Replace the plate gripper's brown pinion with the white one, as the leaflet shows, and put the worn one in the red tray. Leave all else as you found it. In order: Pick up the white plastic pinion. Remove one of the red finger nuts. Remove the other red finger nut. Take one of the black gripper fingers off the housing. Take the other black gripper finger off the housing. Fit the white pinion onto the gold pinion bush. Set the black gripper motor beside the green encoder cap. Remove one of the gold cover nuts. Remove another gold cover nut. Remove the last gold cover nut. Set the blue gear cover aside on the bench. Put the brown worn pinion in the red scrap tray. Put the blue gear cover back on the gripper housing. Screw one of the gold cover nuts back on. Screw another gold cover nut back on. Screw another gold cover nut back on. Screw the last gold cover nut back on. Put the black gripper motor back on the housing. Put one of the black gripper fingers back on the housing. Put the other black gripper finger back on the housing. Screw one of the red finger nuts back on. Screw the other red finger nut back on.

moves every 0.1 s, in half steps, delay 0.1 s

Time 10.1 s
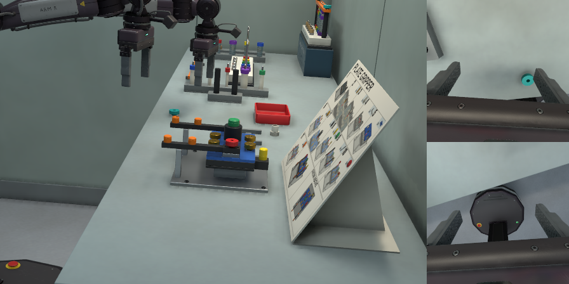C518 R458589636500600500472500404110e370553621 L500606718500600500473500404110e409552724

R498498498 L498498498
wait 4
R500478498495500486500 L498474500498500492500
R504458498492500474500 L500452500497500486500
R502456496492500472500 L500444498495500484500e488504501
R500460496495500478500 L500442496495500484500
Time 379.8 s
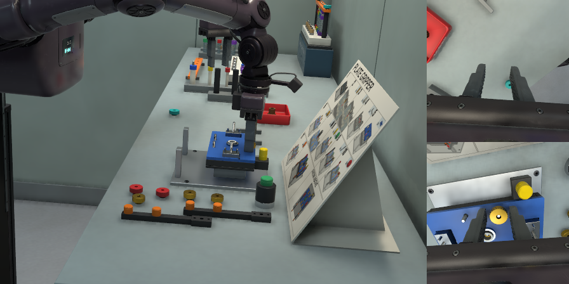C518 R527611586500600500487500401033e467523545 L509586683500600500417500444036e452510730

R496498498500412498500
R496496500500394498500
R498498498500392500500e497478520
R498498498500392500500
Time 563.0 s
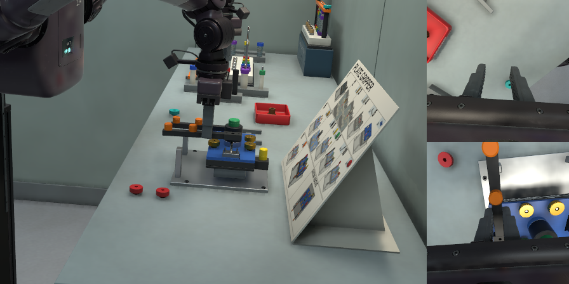C518 R503603575499600500506500600013e452512525 L509586683500600500417500444036e452510730

R498508500
R496508500
R496512498
R496516498
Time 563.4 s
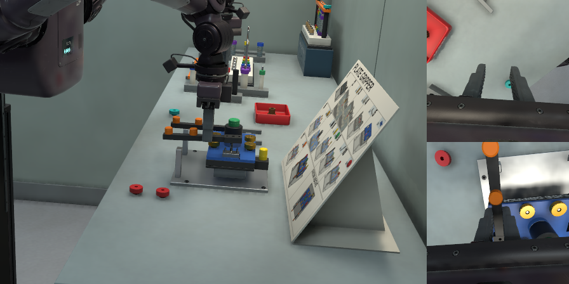C518 R504604575501600500506500600013e452513525 L509586683500600500417500444036e452510730

R496518498502498504500
R496518498
R498498498500500500500
R498492498500500502500
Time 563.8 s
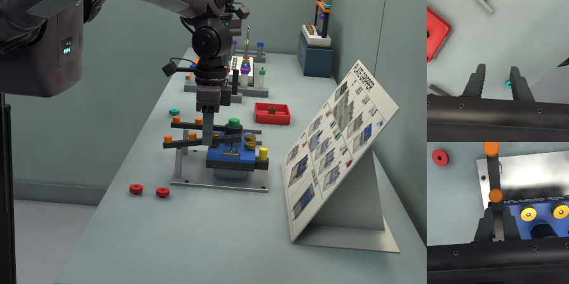C518 R504606575501600500506500600013e453514524 L509586682500600500417500444036e452510730

R498496500
hold
hold
hold
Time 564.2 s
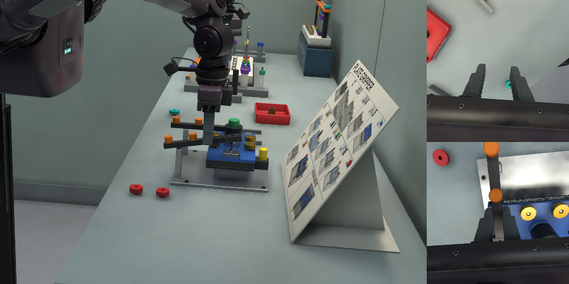C518 R504606575500600500506500600013e453514524 L509586683500600500417500444036e452510730

R496490498
R496482498500500502500
R496480500
R498484500
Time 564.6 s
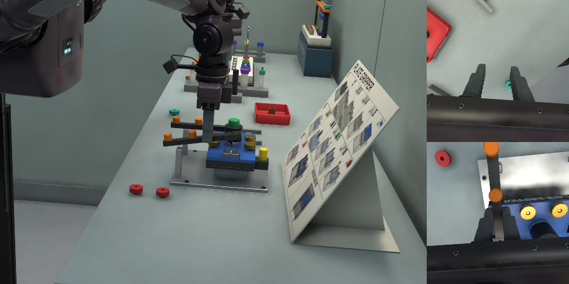C518 R504604575500600500506500600013e452513524 L509586682500600500417500444036e452510730

R498490500
hold
hold
R496500500501502508500
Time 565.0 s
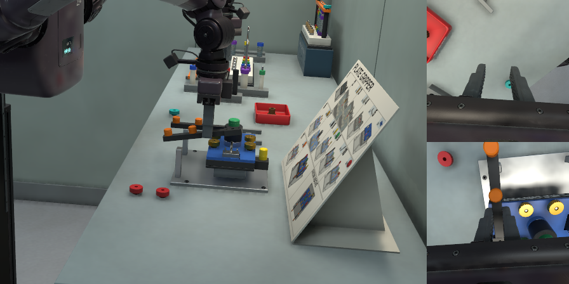C518 R503602575499600500506500600013e452512525 L509586683500600500417500444036e452510730

R496500500501502516500e516492529
R496500500500500520500e517484539
R496498500501500518500
R496498500501500514500
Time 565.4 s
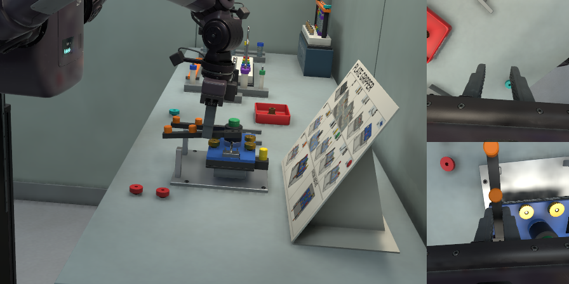C518 R503602575489599501506500600013e454511530 L509586682500600500417500444036e452510730

R496500498501500512500
hold
hold
hold
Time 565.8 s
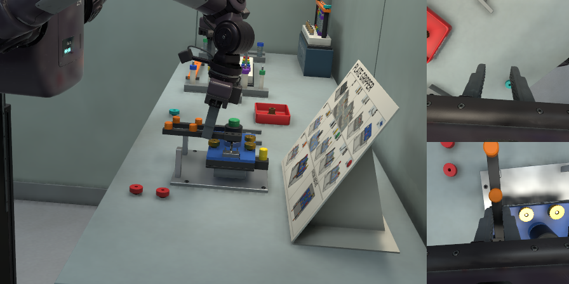C518 R503602575480598501506500600013e457511534 L509586683500600500417500444036e452510730

R496498498
R496502498
hold
R496502498
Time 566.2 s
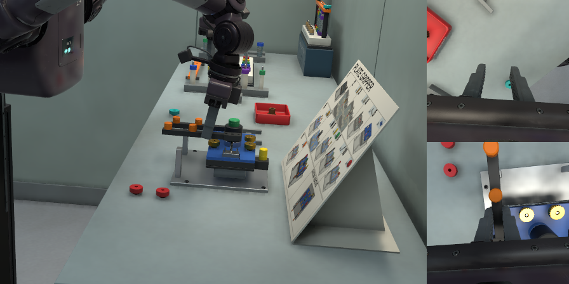C518 R503603575481598501506500600013e457511533 L509586683500600500417500444036e452510730

hold
hold
hold
R498500500
hold
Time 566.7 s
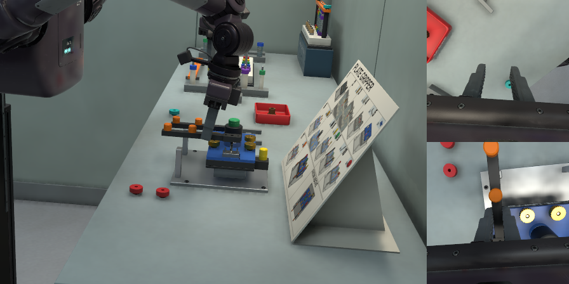C518 R503603575481598501506500600013e457511533 L509586683500600500417500444036e452510730

R500500500
R498502498
R496504498
R498504498
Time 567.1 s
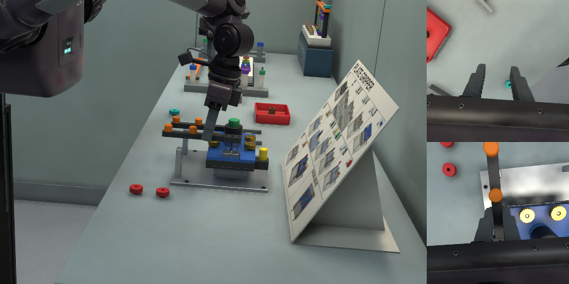C518 R503604575481598501506500600013e457512533 L509586683500600500417500444036e452510730

R498504500
R496506500
hold
R498500498
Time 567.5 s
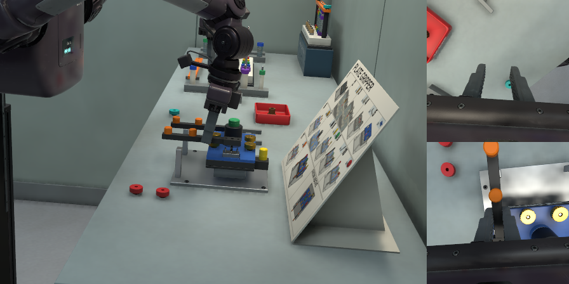C518 R503605575481598501506500600013e457512533 L509586683500600500417500444036e452510730

hold
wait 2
R496502500
R496508500
R498510498
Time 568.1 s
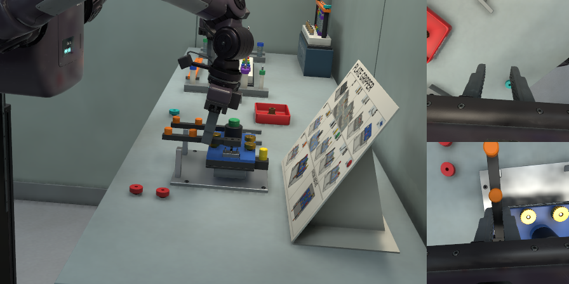C518 R503606575481598501506500600013e457513533 L509586683500600500417500444036e452510730

R498508498
R498506498
R496508498
R496508498
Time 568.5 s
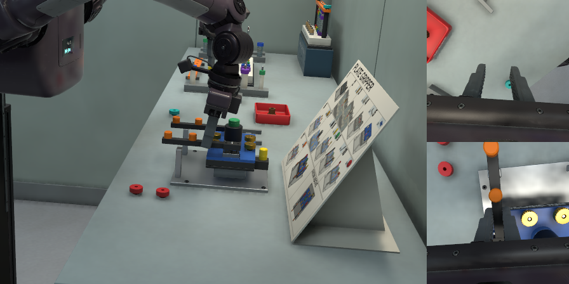C518 R503608575481598501506500600013e458514533 L509586683500600500417500444036e452510730

R498506498
R498504500
R496504500
hold
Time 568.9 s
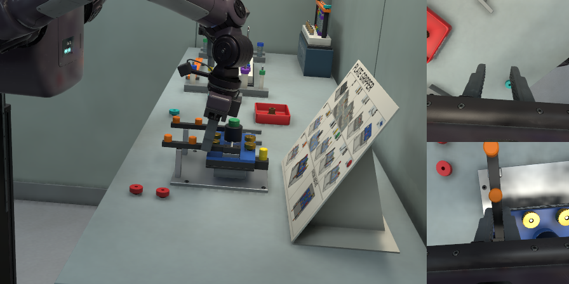C518 R503610575481598501506500600013e459515533 L509586683500600500417500444036e452510730

hold
R498500498
hold
R498502498500500500523
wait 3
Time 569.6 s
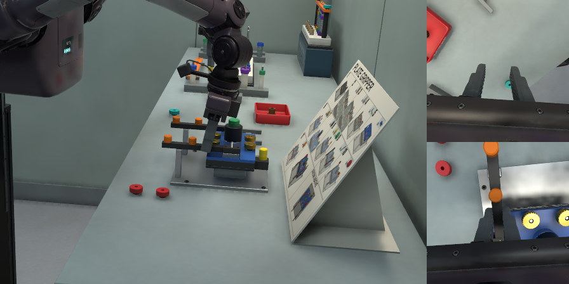C518 R503610575481598501506500600013e459515533 L509586683500600500417500444036e452510730

hold
hold
R496494500
R498472500501496490500
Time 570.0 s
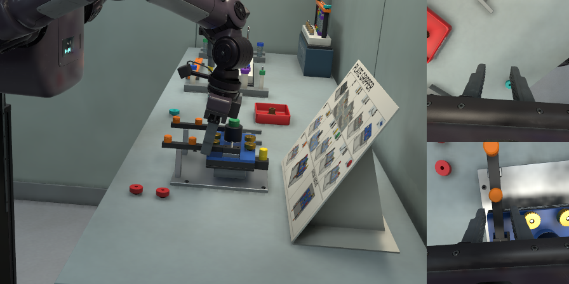C518 R503610575481598501506500600036e459515533 L509586683500600500417500444036e452510730

R498452496501488482500
R486446479502468478500e452460466
R469452462502448478500
R448474446503440484500
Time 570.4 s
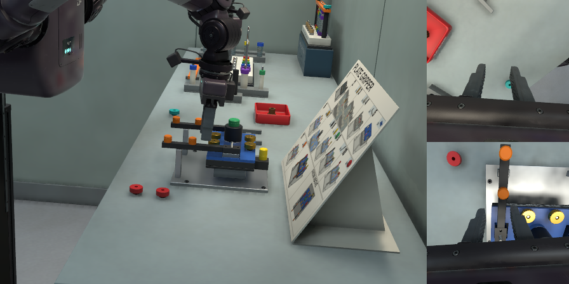C518 R501601572494600500488499599036e452509528 L509586683500600500417500444036e452510730

R437498435503438492500
R437522433500438498500
R442542440500438500500
R453562452500438500500e473538456
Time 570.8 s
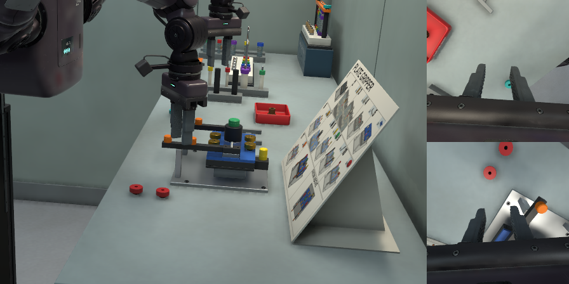C518 R489602559500600500444500583036e437508513 L509586682500600500417500444036e452510730

R464574467500438500500e493554463
R477578480498438500500e510558475
R489568491498442500500e519554485
R496538498500464500500e513534493
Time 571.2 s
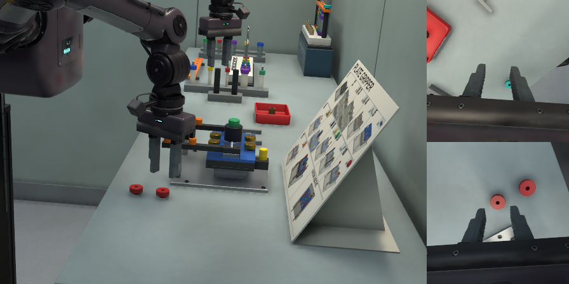C518 R482618552500600500412500548036e433518505 L509586682500600500417500444036e452510730

R498510500
hold
hold
hold
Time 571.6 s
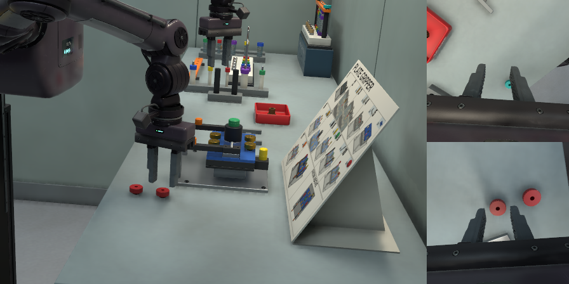C518 R482621552500600500408500539036e434522503 L509586682500600500417500444036e452510730

hold
hold
hold
hold
R498516502
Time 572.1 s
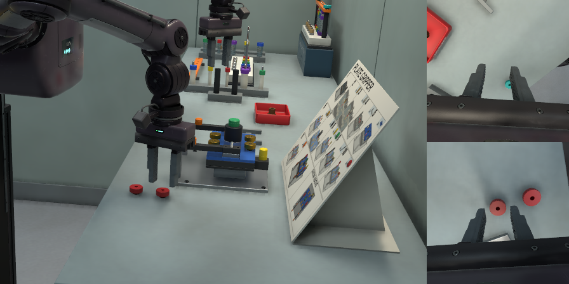C518 R482621552500600500408500539036e434522503 L509586682500600500417500444036e452510730

R498532500e514522499
R498530498e512528497
R498522498e508520499
R498512500e506512500
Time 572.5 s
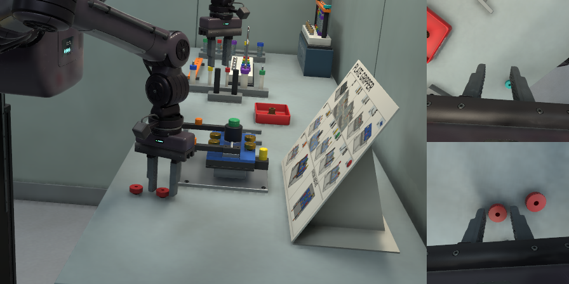C518 R483627552500600500408500539036e436526503 L509586682500600500417500444036e452510730

hold
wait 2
R498498500500500500464
hold
hold
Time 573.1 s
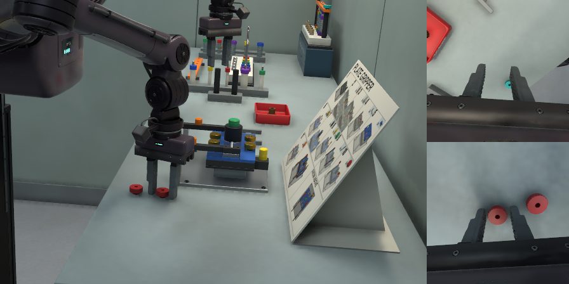C518 R482628552500600500408500539036e436528503 L509586682500600500417500444036e452510730

hold
hold
hold
R498486500500494500500
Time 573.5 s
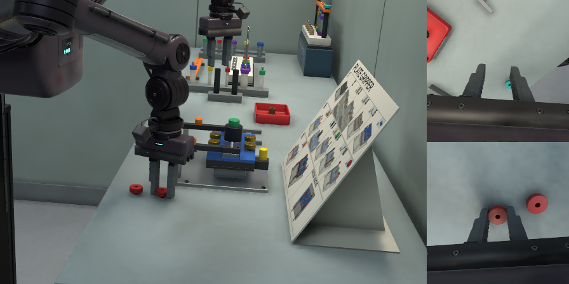C518 R482628552500600500408500539025e436527503 L509586682500600500417500444036e452510730

R498460500500486500500
R502436506500476500500
R507420515500470500500
R514416527500466500500
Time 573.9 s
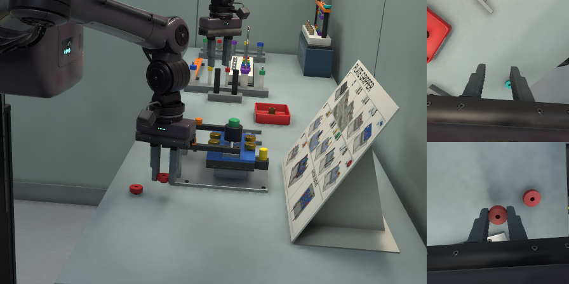C518 R483618553500600500403500526025e434524503 L509586682500600500417500444036e452510730

R523418542500464500500
R534430557500464500500e536440555
R541442567500466500500e543436569
R545454572500466500500e549454574
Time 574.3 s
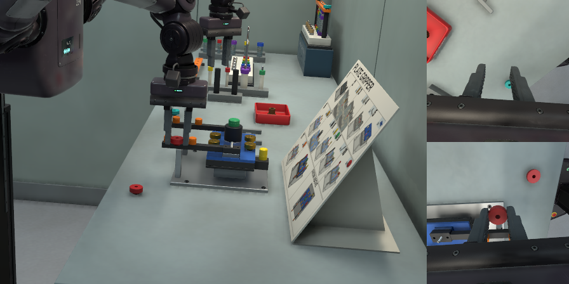C518 R489601563500600500400500499025e438514510 L509586682500600500417500444036e452510730

R546466578500464500500e551470574
R548476580500464500500
R550484580500466498500
R550490580500466498500
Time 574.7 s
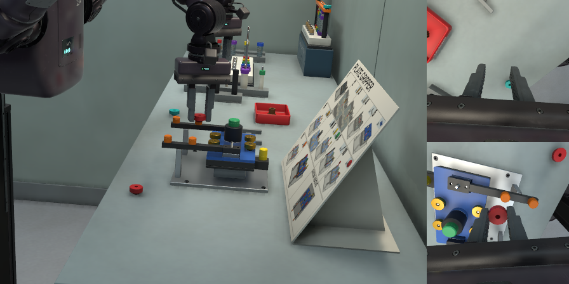C518 R500594581499600500404499472025e448506527 L509586683500600500417500444036e452510730

R548494582502464500500
R548498582502464500500
R550504580500466498500
R545514572500466498500
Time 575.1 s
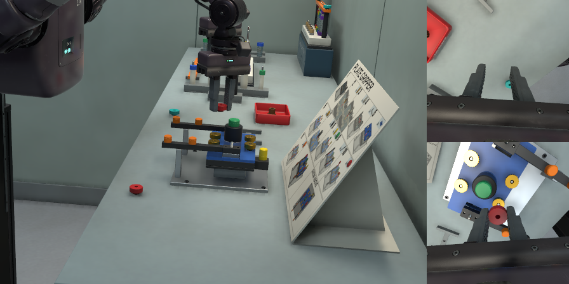C518 R512594600499600500415499447025e458505546 L509586683500600500417500444036e452510730

R536524559500464498500
R523532540502470498500
R511534517502480498500
R502524502500488498500
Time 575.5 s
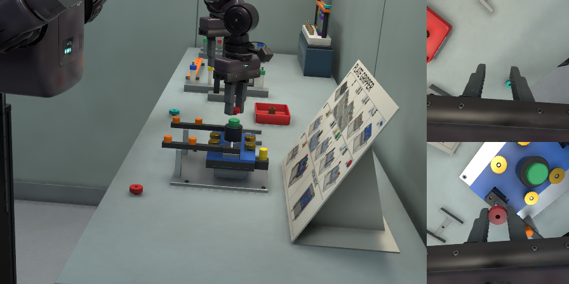C518 R519600612500600500430500428025e463508562 L509586683500600500417500444036e452510730

R498510498
hold
hold
hold
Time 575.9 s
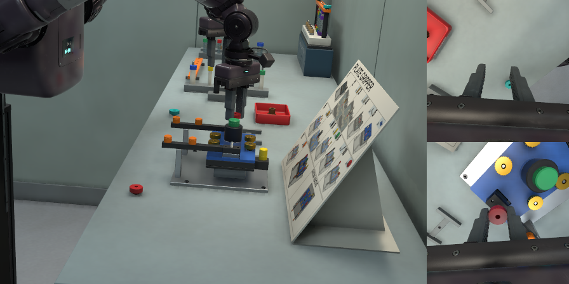C518 R519602612500600500433500426025e464510563 L509586682500600500417500444036e452510730

hold
hold
R496498496
hold
hold
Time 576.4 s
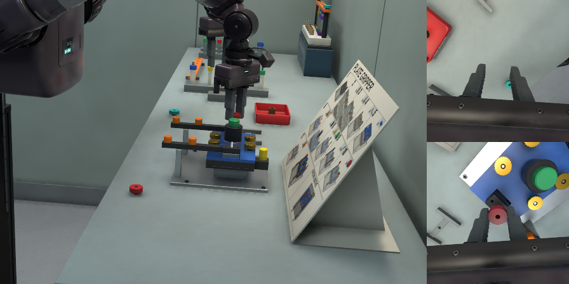C518 R519602611500600500433500426025e464510562 L509586683500600500417500444036e452510730

hold
R496500498
R496504498
R498508498
R498510498
R498510500
